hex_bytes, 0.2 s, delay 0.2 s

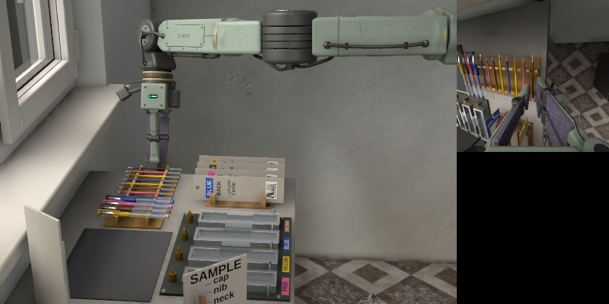R -153 591 1377, -3 94 -35, 9 35 93, 10. Base. Camera 633, 0 39 92, 100 0 0

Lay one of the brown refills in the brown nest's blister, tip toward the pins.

8177FA8617E88147DAEA2800800800
